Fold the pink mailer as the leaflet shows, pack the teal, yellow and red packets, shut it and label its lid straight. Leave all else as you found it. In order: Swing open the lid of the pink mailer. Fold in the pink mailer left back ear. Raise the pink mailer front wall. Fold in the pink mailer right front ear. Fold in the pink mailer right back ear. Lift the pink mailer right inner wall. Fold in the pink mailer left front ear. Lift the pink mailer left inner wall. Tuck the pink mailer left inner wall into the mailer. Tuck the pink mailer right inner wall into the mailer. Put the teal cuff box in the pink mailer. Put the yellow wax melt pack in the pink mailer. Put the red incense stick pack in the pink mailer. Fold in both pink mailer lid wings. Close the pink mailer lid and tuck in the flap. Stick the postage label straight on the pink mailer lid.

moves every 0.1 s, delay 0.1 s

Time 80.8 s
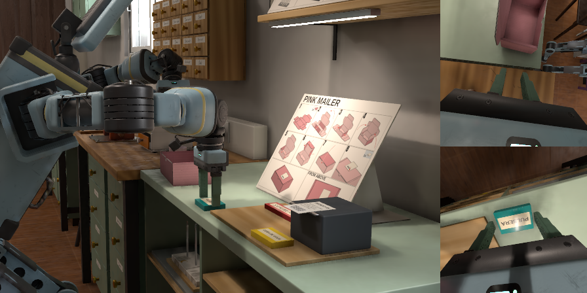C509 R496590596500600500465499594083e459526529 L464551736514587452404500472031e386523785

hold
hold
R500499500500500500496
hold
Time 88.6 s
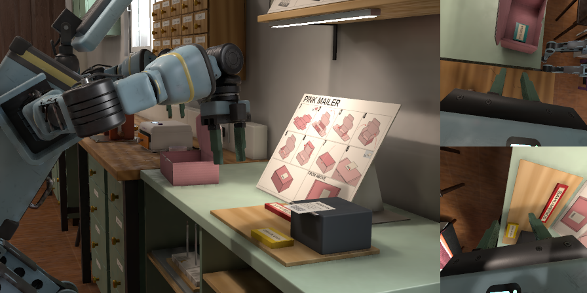C509 R511558550508599488572503570062e445525517 L464551736514587452404500472031e386523785

R528516454497520496500
R528518458498520496500
R526518464498518497500
R522515472498514497500
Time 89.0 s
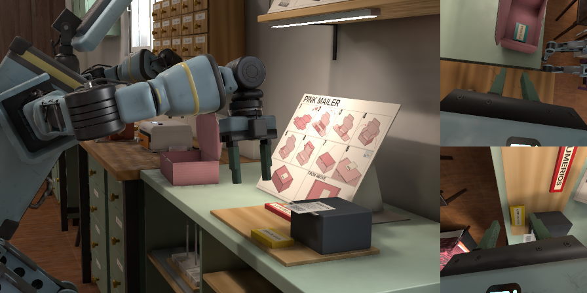C509 R522565533508598483588501547062e446527518 L464551736514587452404500472031e386523785

R513508484498508498500
R506503494
R502500500
hold
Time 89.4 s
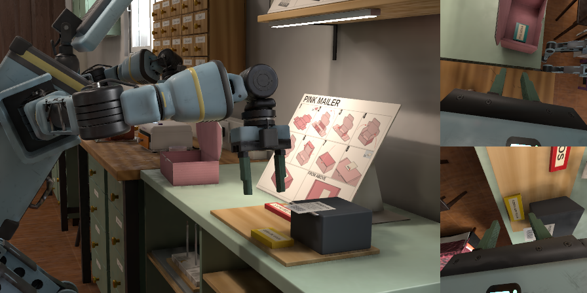C509 R525567528508598481592500540062e448527519 L464551736514587452404500472031e386523785

hold
hold
R500509500
R500519500
R501528499
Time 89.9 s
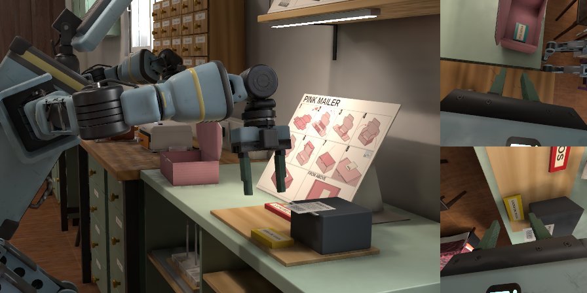C509 R525570529508598481592500540062e448528518 L464551736514587452404500472031e386523785

R501531500
R500530500500499500500
R500527500e498502499 Le499500500
R500522500
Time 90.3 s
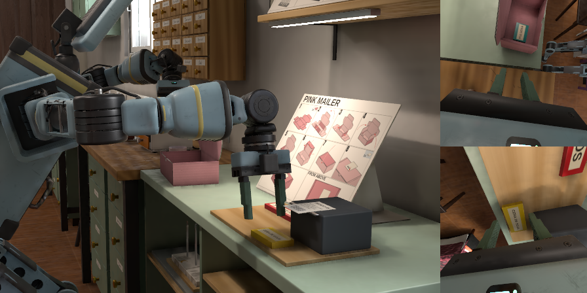C509 R526582528508598481591500541062e447530518 L464551736514587452404500472031e386523785

R500517500
R499510500
R500503500
hold
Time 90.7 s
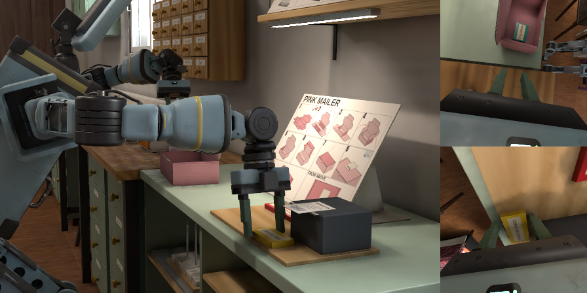C509 R526589529508598481591500541062e447531518 L464551736514587452404500472031e386523785

R500500500500500500496
hold
R500500500500500500496
hold
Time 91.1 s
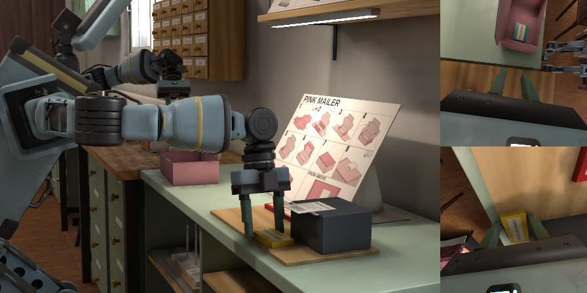C509 R526589529508598481591500541054e447531518 L464551736514587452404500472031e386523785

R500500500500500500496
hold
R500500500500500500496
hold
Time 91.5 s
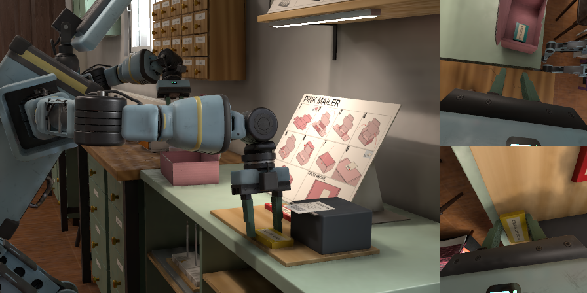C509 R526589529508598481591500541048e447531518 L464551736514587452404500472031e386523785

R500500500500500500496
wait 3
R500499500
R500498500
R500495500
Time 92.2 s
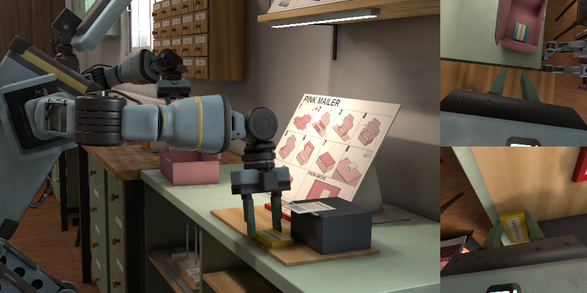C509 R526588529508598481591500541047e447531518 L464551736514587452404500472031e386523785

R500493501
R498491505
R496490512
R491490525
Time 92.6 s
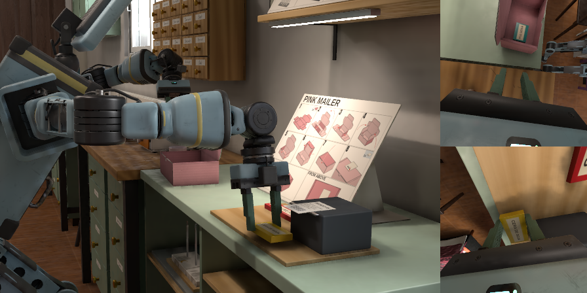C509 R525585531508598481591500541047e447530518 L464551736514587452404500472031e386523785

R486489539500499500500
R482486551501494500500
R480484558501489500500
R478483562500483500500e507490507
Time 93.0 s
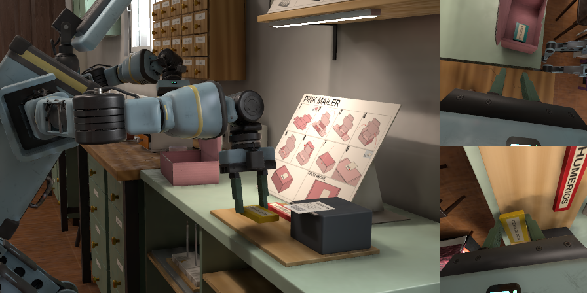C509 R517579551510598482588500548047e448529518 L464551736514587452404500472031e386523785

R478484563500479501500
R478484563501476501500
R477485564501472501500
R477486563500469500500
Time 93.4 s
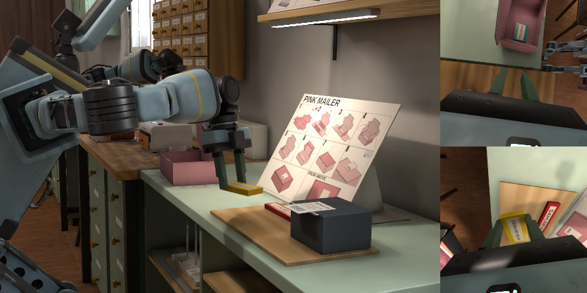C509 R507572577516598486565500576047e453525523 L464551736514587452404500472031e386523785

R478488563500468500500e520485521
R478490564501469501500e522483526
R477492565501470501500e524483531
R477495564500473501500
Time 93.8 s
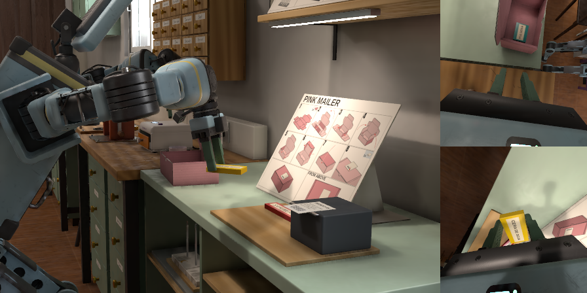C509 R498568604520598495525500597047e463518534 L464551736514587452404500472031e386523785

R477496565500475500500
R477498564501476500500
R477498565501478500500e522487548
R477499563501482500500e519487552
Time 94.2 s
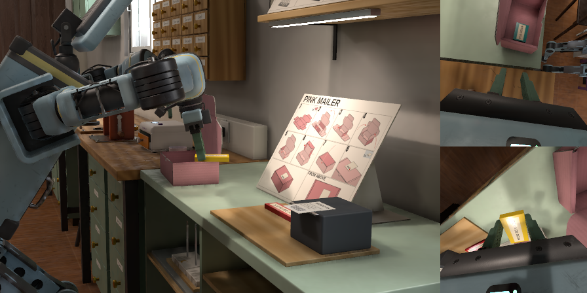C509 R487567631521598502490500599047e473513554 L464551736514587452404500472031e386523785

R477500562500487500500e517490556
R478502558500491500500e513493555
R478504554501494500500e508495556
R479506549501496500500
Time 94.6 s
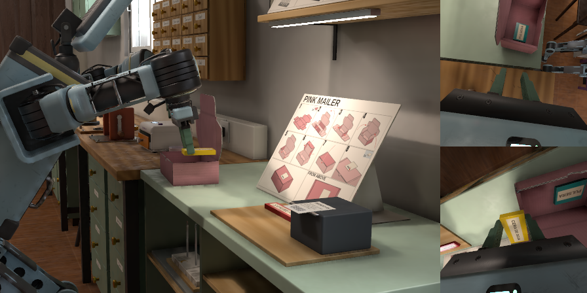C509 R478567656520598505475500597047e479510578 L464551736514587452404500472031e386523785

R482508542501497500500
R489510528
R494515515500499500500
R499525506
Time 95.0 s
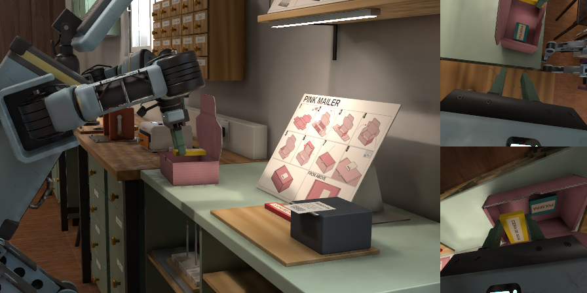C509 R472572669520598506472500596047e480512592 L464551736514587452404500472031e386523785

R502534502
R503534500e504515501
R502528500
R501523500
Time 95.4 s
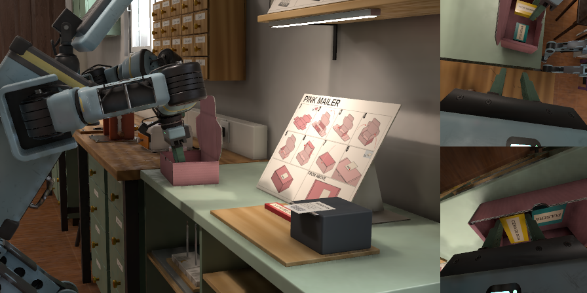C509 R473586670520598506472500596047e481518594 L464551736514587452404500472031e386523785

R500517500
R500509500
hold
hold
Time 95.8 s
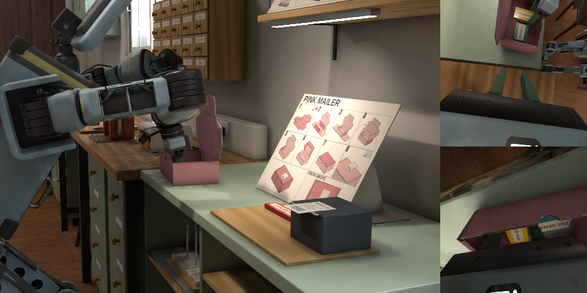C509 R473590670520598506472500596047e482521594 L464551736514587452404500472031e386523785

R500501499500500500510
hold
hold
hold
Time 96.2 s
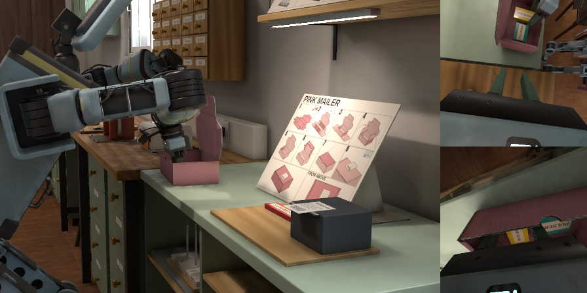C509 R473590670520598506472500596057e482521594 L464551736514587452404500472031e386523785

R499493500
R498481500500499500500
R498468500
R498458500
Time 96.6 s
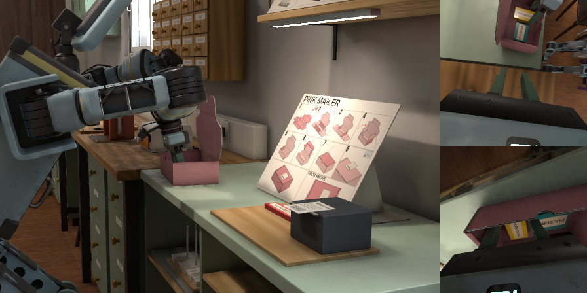C509 R472583670520598506471500596057e481517593 L464551736514587452404500472031e386523785

R499458498500501500500
R502465496500502500500e495480492
R510471487500503501500e496485483
R519473474500505501500e496488471
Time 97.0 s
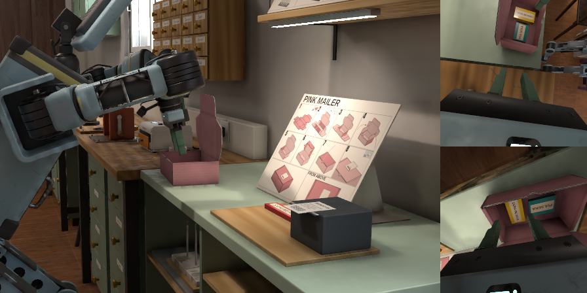C509 R474567667520598506473500596057e479509589 L464551736514587452404500472031e386523785

R528476462501507501500
R534480453501509501500
R536486448500511502500
R537492447500513502500
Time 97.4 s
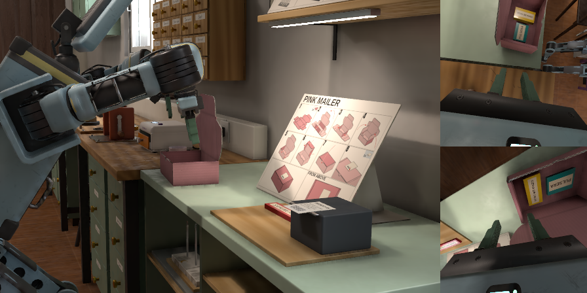C509 R487559648518598504486498599057e477509569 L464551736514587452404500472031e386523785

R537496446501516502497e488506454
R536498445501519502500
R535498445501520502497
R536499445501522503500
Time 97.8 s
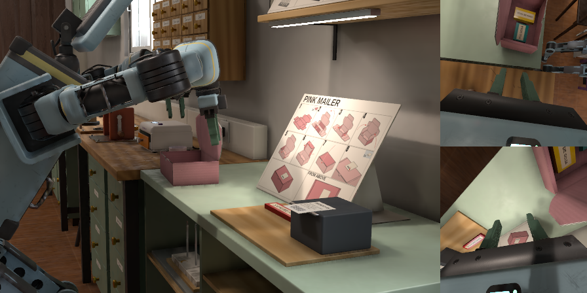C509 R503557625516599502512496599052e472512551 L464551736514587452404500472031e386523785

R536499444501523503500e488508474
R536499444501524503500e489505479
R535499445501525503497e490503483
R535500446501525503500
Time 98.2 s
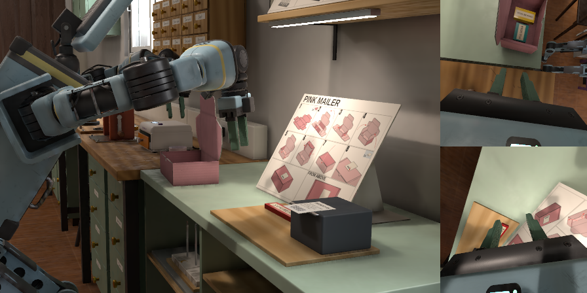C509 R518557602510599500547496588049e467515541 L464551736514587452404500472031e386523785

R533503449501525503500
R530507453501525503500
R527513457501525503500
R526519460501526503500
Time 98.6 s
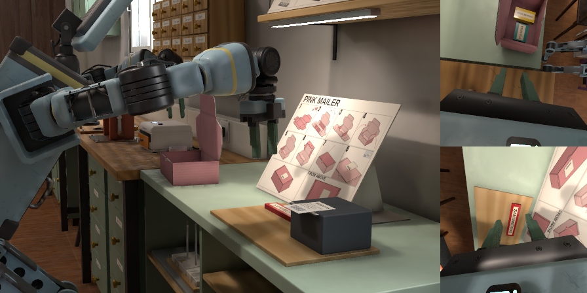C509 R532559581504600499576497565049e467518539 L464551736514587452404500472031e386523785

R523521465501524503500
R518519472501520502500
R512514482500514501500
R505506493
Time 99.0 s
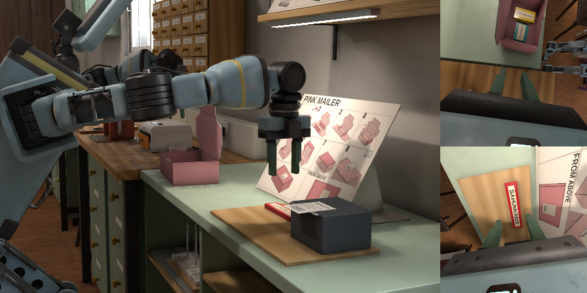C509 R540567569500600500592500540049e469522541 L464551736514587452404500472031e386523785

R501501499500501500500
hold
hold
R500509501
R500519502500501500500e498502498
